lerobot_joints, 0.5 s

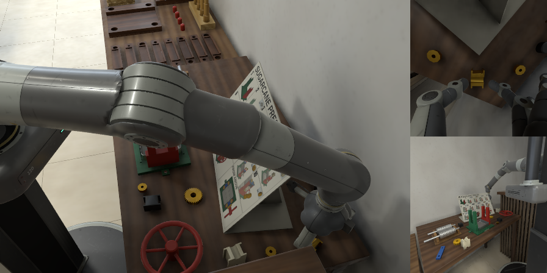R joints 5 75 28 60 -47 57 -49, 765 132 53, 5 7 -100, 53 84 8, 43, tips 0 -34 176, 30 125 157, 0 32 178, -30 116 164. Torso joints 883. Base. Camera 599 -328 845, -18 66 -73, 97 26 0
{"j1.pos": 4.9, "j2.pos": 74.5, "j3.pos": 28.3, "j4.pos": 60.0, "j5.pos": -46.9, "j6.pos": 57.1, "j7.pos": -48.9, "grip.pos": 28, "thumb_x.pos": 0.0, "thumb_y.pos": -34.3, "thumb_z.pos": 175.6, "index_x.pos": 30.3, "index_y.pos": 124.6, "index_z.pos": 156.9, "middle_x.pos": 0.0, "middle_y.pos": 32.0, "middle_z.pos": 177.6, "ring_x.pos": -30.3, "ring_y.pos": 116.3, "ring_z.pos": 164.1, "t1.pos": 883.5, "forward.pos": 0.0, "left.pos": 0.0, "turn_left.pos": 0.0}

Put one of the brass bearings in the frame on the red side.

{"j1.pos": 4.4, "j2.pos": 77.2, "j3.pos": 27.8, "j4.pos": 58.2, "j5.pos": -46.8, "j6.pos": 55.6, "j7.pos": -48.7, "grip.pos": 29, "thumb_x.pos": 0.0, "thumb_y.pos": -34.3, "thumb_z.pos": 175.7, "index_x.pos": 30.3, "index_y.pos": 124.9, "index_z.pos": 156.6, "middle_x.pos": 0.0, "middle_y.pos": 32.4, "middle_z.pos": 177.4, "ring_x.pos": -30.3, "ring_y.pos": 120.8, "ring_z.pos": 160.0, "t1.pos": 883.5, "forward.pos": 0.0, "left.pos": 0.0, "turn_left.pos": 0.0}
